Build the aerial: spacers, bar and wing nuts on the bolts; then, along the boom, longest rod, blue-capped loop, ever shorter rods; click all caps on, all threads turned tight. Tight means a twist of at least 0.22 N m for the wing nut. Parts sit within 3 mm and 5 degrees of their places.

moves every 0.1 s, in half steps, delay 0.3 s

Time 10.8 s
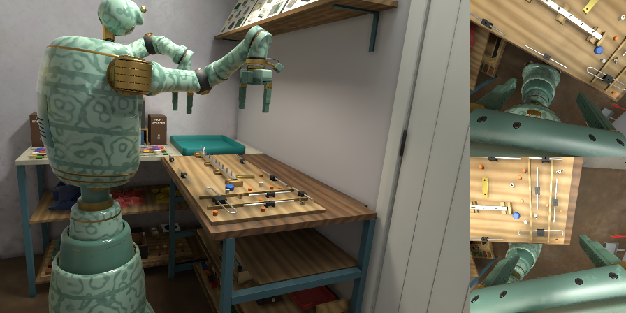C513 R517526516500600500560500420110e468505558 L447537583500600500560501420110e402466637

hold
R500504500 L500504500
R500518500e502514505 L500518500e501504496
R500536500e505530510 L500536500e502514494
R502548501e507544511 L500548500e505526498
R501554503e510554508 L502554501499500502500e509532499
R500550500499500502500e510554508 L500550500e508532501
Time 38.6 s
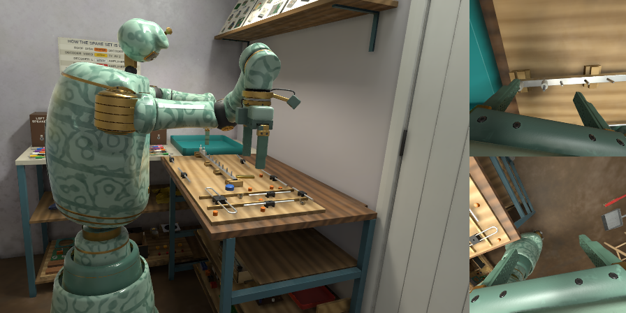C513 R513549430500600500521500402110e494528492 L468585672500600500504500400098e400525647

L545494425498538499500
L545494427498536499500
L545496427500536500500
L545496425500538500500
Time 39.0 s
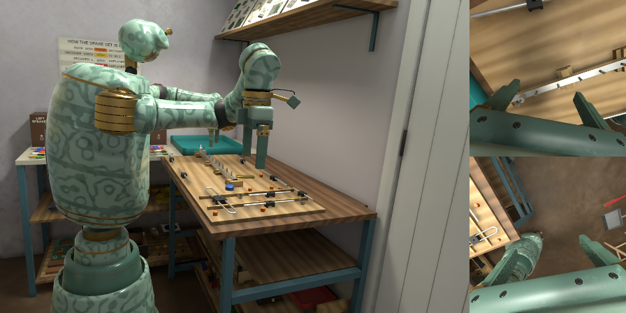C513 R513549430500600500521500402110e494528492 L479584656500600500476500403098e406522647

L545494425498538499500
L545494427498536499500
L547494428500536500500e556484483
L547496426500538500500e562484478
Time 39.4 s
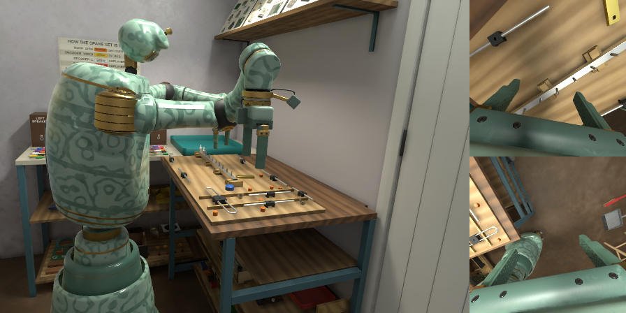C513 R513549430500600500521500402110e494528492 L489583640500600500450500413098e416520646

L545496425498538499500e558490477
L545500427498536499500e557494474
L544506429501536498500
L544514429501538498500
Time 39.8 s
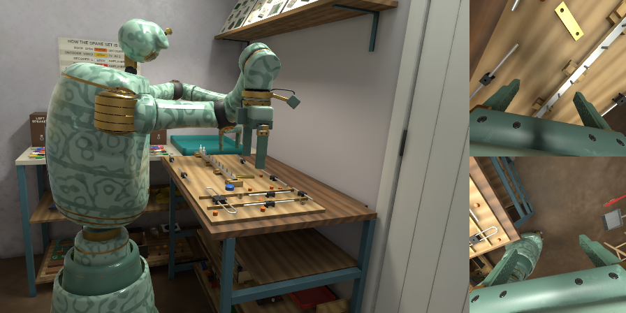C513 R513549430500600500521500402110e494528492 L499583624499600500428500431098e429517642

L542524428498538499500
L541534432498536499500
L537538441501534498500
L532540450501532498500
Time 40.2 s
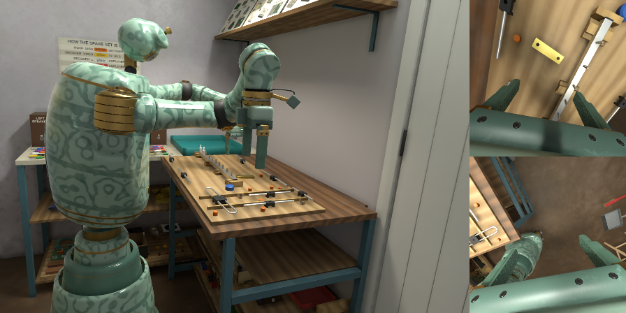C513 R513549430500600500521500402110e494528492 L509585609500600500411500454098e442517636

L524536460499526497500
L518528470499516497500
L511516483500508500500
L503506493500504500500
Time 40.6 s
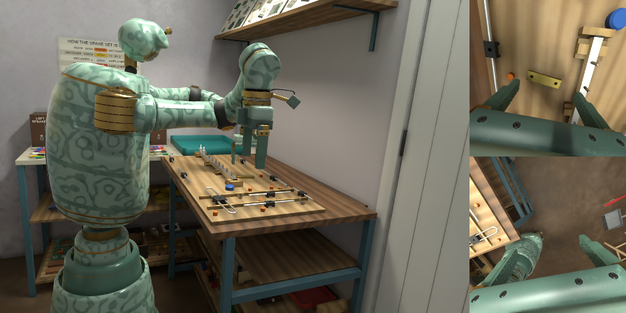C513 R513549430500600500521500402110e494528492 L516592598499600500403499475098e453522628

hold
hold
hold
hold
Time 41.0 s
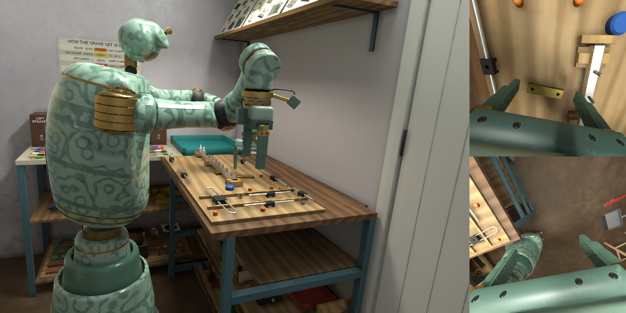C513 R513549430500600500521500402110e494528492 L519597593499600500401499484098e457525625

L497508514
L495518526500498500500
L493530529
L495538524
L497534514
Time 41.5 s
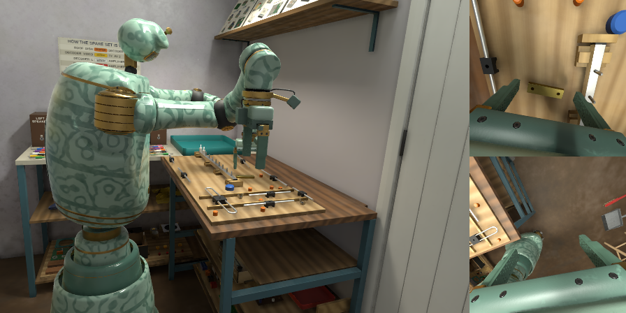C513 R513549430500600500521500402110e494528492 L519597594500600500401500484098e456525626

L498526506
L497518501
L498512499
L499506497
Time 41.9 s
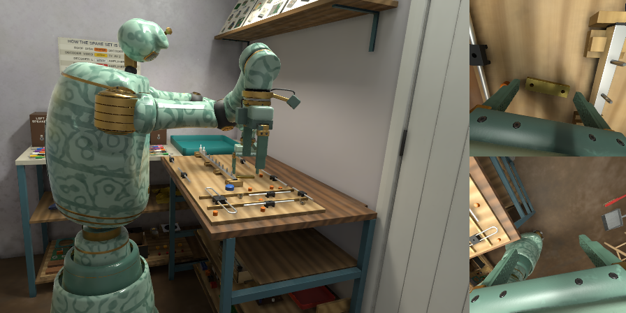C513 R513549430500600500521500402110e494528492 L518605599499600500402499483098e454529627

L501502498
L500502500
hold
L498498499
